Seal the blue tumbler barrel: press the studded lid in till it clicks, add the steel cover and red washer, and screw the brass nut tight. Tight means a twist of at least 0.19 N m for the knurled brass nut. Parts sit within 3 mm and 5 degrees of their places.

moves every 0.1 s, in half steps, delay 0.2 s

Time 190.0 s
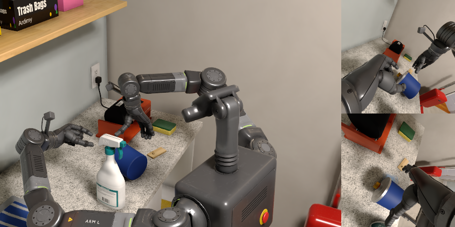C528 R473703574478589460558545568096t515465608i521628609m504629610r488629606l470621588e546650589 L439691553589541519520500402033t515486624i515421625m507456574r490460566l479461560e431694451

R503498499500502500500
R501498498
R501498498
hold
R501504498t500506505i500495504m500494504r500496504l501497503
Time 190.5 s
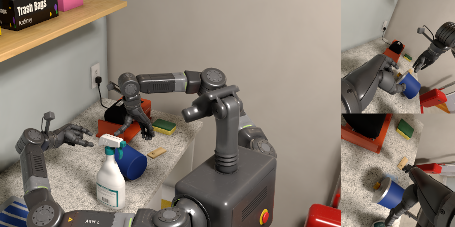C528 R473703574477589460560545566096t515465608i521628609m504629610r488629606l470621588e546650589 L439692553589541519520500402033t515486624i515421625m507456574r490460566l479461560e431694451

R500514493
R496528485500498500500i500495504m500495504r500496504e488506497
R492544480500496500500i500497503m500498502r500497503
R489552476t500502501i500498501m500499500
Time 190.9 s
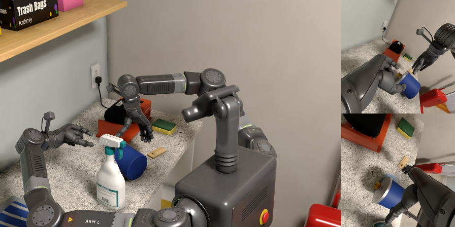C528 R473705573477589460560545566096t515470612i521623612m504623614r488625609l472617592e546651589 L439692553589541519520500402033t515486624i515421625m507456574r490460566l479461560e431694451

R491550477t500498499i500499501m500499501
R492542480t500501500i500498501
R495534482t500509505i500493504m500496502
R496526485t500501501i501500500m500499500
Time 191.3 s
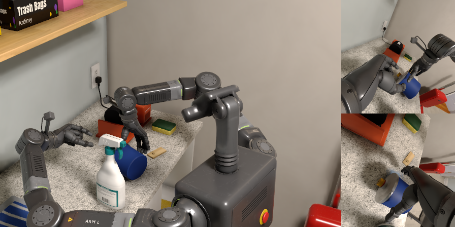C528 R470715568478589460559545567096t515471613i521621614m504622615r488623612l472616593e542654589 L439692553589541519520500402033t515486624i515421625m507456574r490460566l479461560e431694451

R497516491t500505502i500498501m500498500
R501508496t500495497i500504498m500502499
hold
Rt500496498
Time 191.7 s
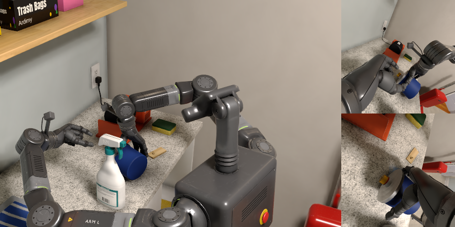C528 R469720566478589460559545567096t515476616i521618616m504620616r488623612l472616593e540657589 L439692552589541519520500402033t515486624i515421625m507456574r490460566l479461560e431694451

Rm500501500
R500498500t500505503i500494504m500495504r500493505l500494505
Rt500512507i500489507m500489507r500488508l500489509
R501498498500498500500i500488508m500488508r500487508l500489508
Rt500508505i500489507m500488506r500486505l500492505
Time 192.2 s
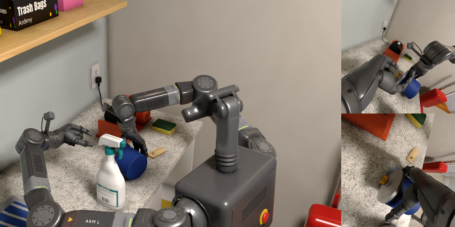C528 R469721566478589460559545567096t515472614i521621615m504621616r488623612l472616593e540657589 L439692552589541519520500402033t515486624i515421625m507456574r490460566l479461560e431694451

R503498499i500487504m500488503r500487503
Rt500503502i500498501m500489502r499490501l500494503
Rt500510503i500497501m500502500r499499500l500499501
Rt501524506i500494502m500502500
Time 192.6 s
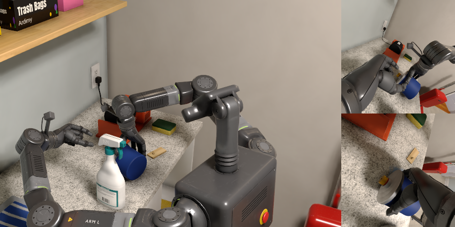C528 R469721566478589460559545567096t515483621i521607624m504605625r488603621l472602603e540657589 L439692553589541519520500402033t515486624i515421625m507456574r490460566l479461560e431694451

Rt502535505i500486504m500497500r500501500
Rt501534504i500483504r501495501
Rt501537505i499477505m500489501r501491502l500499501
Rt501536504l500496502
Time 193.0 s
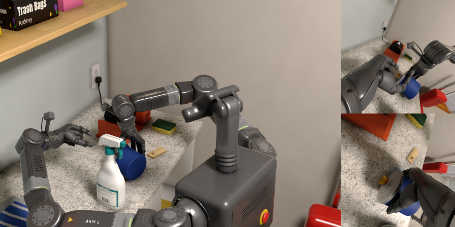C528 R469720566478589459559545567096t515489623i521607624m504604625r487603621l472601604e540657589 L439692552589541519520500402033t515486624i515421625m507456574r490460566l479461560e431694451

Ri499480504
Ri500481504m500491501r500493501
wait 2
R501498498502498504500
R498492499506494506500
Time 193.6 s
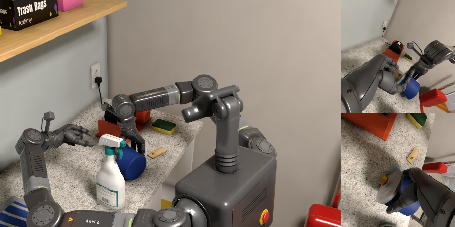C528 R469720566478589459558545567096t515488623i521604625m504602626r488602622l473597606e540657589 L439692552589541519520500402033t515486624i515421625m507456574r490460566l479461560e431694451

R492490497507490507500
R488486497506488509500
R485484497506486509500
R486484500506486509500t498536504m501489501r501492501l499499500
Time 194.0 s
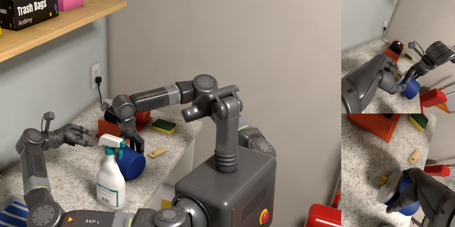C528 R468720566477589461553545572096t516489623i521604625m503603626r487602622l473597606e540656589 L439692553589541519520500402033t515486624i515421625m507456574r490460566l479461560e431694451

R483484501506484509500e496488492
R482480502504484508500
R482480502504484508500
R483484501504482508500
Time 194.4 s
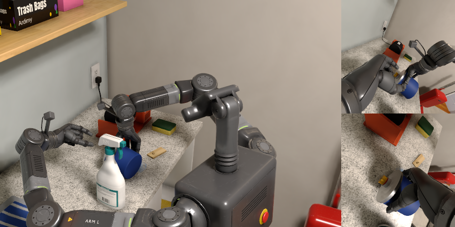C528 R464718566476589462543545579096t516489623i521604625m504603626r488602622l472596606e539655588 L439691553589541519520500402033t515486624i515421625m507456574r490460566l479461560e431694450

R481486499504482508500t497535504m500489500l500502499
R480488501503482507500
R480488501502482508500
R483488501502482508500
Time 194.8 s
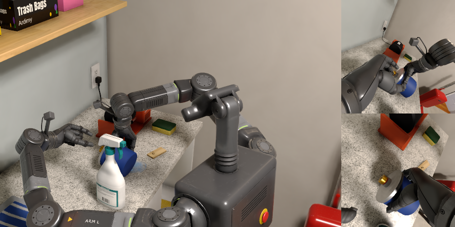C528 R459716566476589462530544585096t515489623i521604624m504603626r488602622l473596606e538654587 L439692553589541519520500402033t515486624i515421625m507456574r490460566l479461560e431693450

R484486502503482509500
R484488502503482507500
R486488500503482507500t498534504i500482504r501491502
R487490501502484508500
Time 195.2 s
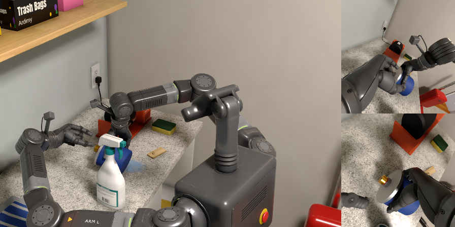C528 R455715566476589461518544588096t515489623i521605624m504603626r488602621l473597606e538655587 L439692553589541519520500402033t515486624i515421625m507456574r490460566l479461560e431693450

R489490502502486508500
R492488502502486508500
R496486499502486511500
R500486500502488516500
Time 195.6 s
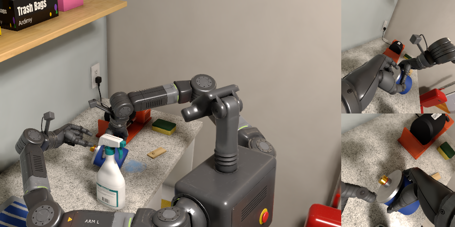C528 R452715566476588459503543590096t514489623i521605624m504603626r488602622l473597606e538656587 L439692553589541519520500402033t515486624i515421625m507456574r490460566l479461560e431693450

R504488501502492516500t500533504m500488500l499500500
R508488503500494514500
R507488500501496510500
Re506496502
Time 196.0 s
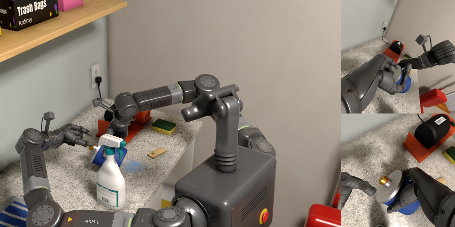C528 R451714566470586458492541591096t514489623i521605624m504603626r488602622l472597606e542657590 L439692553589541519520500402033t515486624i515421625m507456574r490460566l479461560e431693450

hold
hold
R503494499
R507492500501500503500
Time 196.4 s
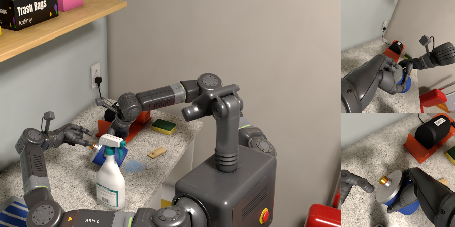C528 R451713566468585458489541591096t514489623i521605624m504603626r488602622l472596606e544656591 L439691553589541519520500402033t515486624i515421625m507456574r490460566l479461560e431693450

R513490499501500510500
R520488499502500518500t501532504r500491502
R526488498502500523500
R526488498503500524500
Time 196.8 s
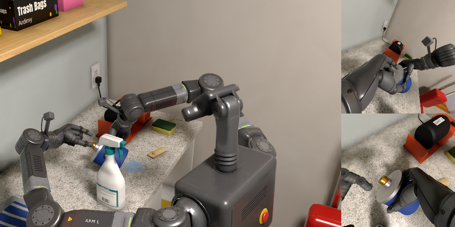C528 R452713566465584459488540591096t514489623i521605624m504603626r488602622l472596606e546657592 L439692553589541519520500402033t515486624i515421625m507456574r490460566l479461560e431693450

R526490498502500523500
R524492497502500523500e539510517
R524494497502500523500e539512517
R524494497502500526500e539512514
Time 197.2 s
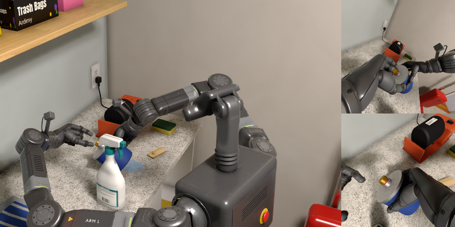C528 R456712566450577460481535592096t514489623i520605624m504603626r487602622l472596606e555658596 L439692553589541519520500402033t515486624i515421625m507456574r490460566l479461560e431693450

R526494498501500524500
R527496496502500523500
R524496497503500524500t502531504i500483503m500488500l500499500
R525498495503500524500
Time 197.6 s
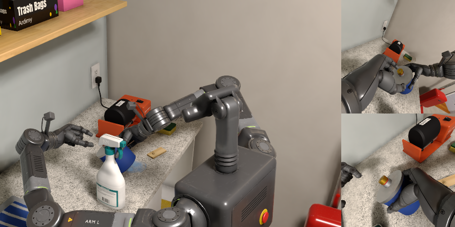C528 R460712566437567461475530592096t513489623i520604624m504603626r487602622l472597606e563661599 L439692553589541519520500402033t515486624i515421625m507456574r490460566l479461560e431694451

R525498495502500523500
R524498497503500524500e531554511
R523500498502500526500e532566509
R523502498502500526500e538568508
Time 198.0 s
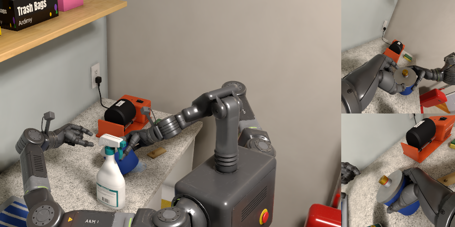C528 R464712565427557462471524593096t514489623i520603625m503603626r487602622l472595607e570667602 L439692553589541519520500402033t515486624i515421625m507456574r490460566l479461560e431694451

R522498496502500526500e536564504
R523500494503500524500e535566502
R522504496503500524500e534566499
R521502497503500524500e535562494
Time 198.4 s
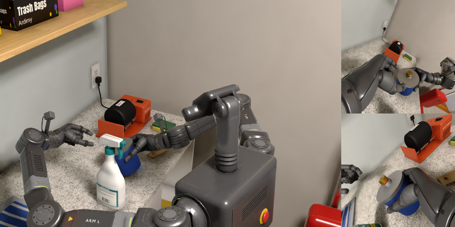C528 R468713565418544463467516593096t514489623i520603625m503603626r487602622l472595607e578681604 L439692553589541519520500402033t515486624i515421625m507456574r490460566l479461560e431693451

R521504497502500526500e537560491
R519504496502500526500e535558487
R519506496502500526500e534558484
R516504494503500521500e529550486
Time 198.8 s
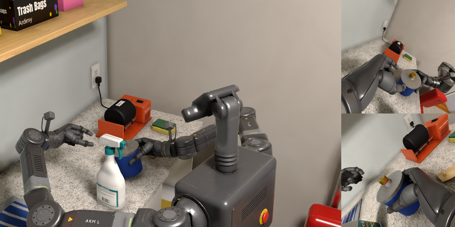C528 R472714565411530464465509593096t514489623i520603625m503603626r487602622l472595607e585694603 L439691553589541519520500402033t515486624i515421625m507456574r490460566l479461560e431694451

R512502496502500516500e522538488
R509500497501500513500e517530489
R509502497501500513500e517530489
R508498496502500511500t503531505i501486504e514524490
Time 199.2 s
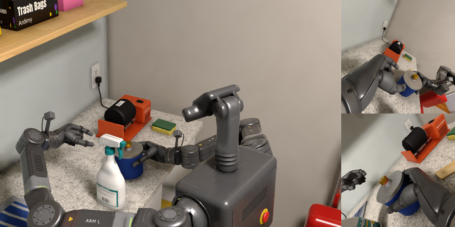C528 R475716564408519465465503594096t514488623i520602625m503603626r487602622l472595607e591705600 L439692553589541519520500402033t515486624i515421625m507456574r490460566l479461560e431694451

Re506512494
R502494497
hold
Rt504532505i500486503m500491501r502494501l500501499
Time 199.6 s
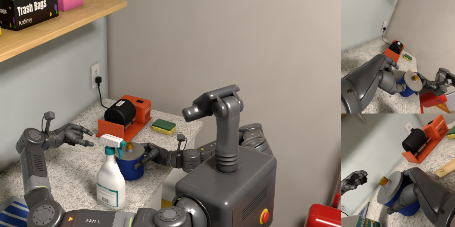C528 R476716564407514465465500594096t513487623i520604625m503602626r487601623l472595607e594709598 L439691553589541519520500402033t515486624i515421625m507456574r490460566l479461560e431693451

Lt500496500i500502500
R501494496 L510500499
R501492491 L522502503499502502500t501490499i501509499m500500498r500500498l500500499
R503492485t505532505r500496501l500503499e498516496 L540508508499504502500t500499500i500501500m500501500r499500500l501500500
R504494483e498522492 L557512512499504502500t500493499i500507499m500500499r500500499l500500499
